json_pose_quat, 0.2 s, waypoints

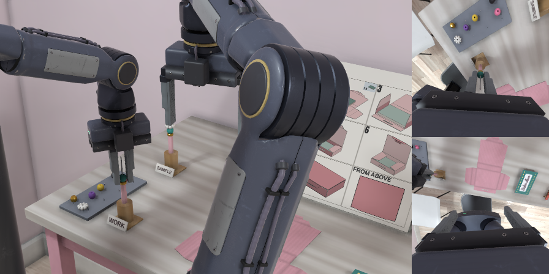R 367 -87 305, 0 0 -100, 0 -100 0, 110. L 473 131 107, 0 0 -100, 66 -75 0, 15. Base. Camera -455 -413 717, 83 33 -44, 36 -93 -1
{"right": {"position": [0.367, -0.087, 0.305], "rotation": [0.000, 1.000, 0.000, -0.001], "gripper": 0.110}, "left": {"position": [0.473, 0.131, 0.107], "rotation": [0.000, 0.936, 0.352, -0.002], "gripper": 0.015}, "base": [0.000, 0.000, 0.000]}

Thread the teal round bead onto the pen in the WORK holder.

{"right": {"position": [0.368, -0.087, 0.305]}, "left": {"gripper": 0.025}}
